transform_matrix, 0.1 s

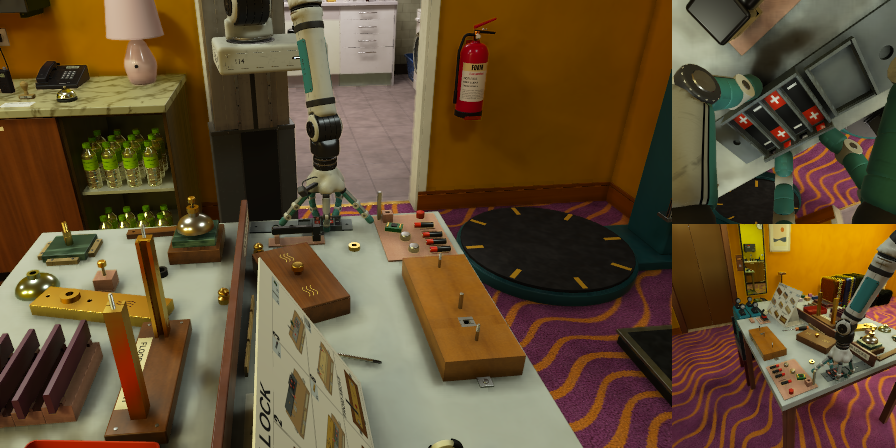R 549 96 13, 0 0 -100, -97 24 0, 66, tips 0 -41 147, 112 -37 129, 24 33 147, -24 33 147, -112 -37 129. Base. Camera 1761 -233 662, -85 25 -47, 29 96 -1
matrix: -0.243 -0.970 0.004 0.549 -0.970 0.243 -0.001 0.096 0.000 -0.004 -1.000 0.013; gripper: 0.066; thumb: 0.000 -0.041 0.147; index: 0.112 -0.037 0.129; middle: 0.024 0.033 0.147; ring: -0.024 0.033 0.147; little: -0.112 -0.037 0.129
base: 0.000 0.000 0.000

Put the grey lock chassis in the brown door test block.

gripper: 0.047; thumb: 0.000 -0.033 0.145; middle: 0.019 0.027 0.145; ring: -0.019 0.027 0.145
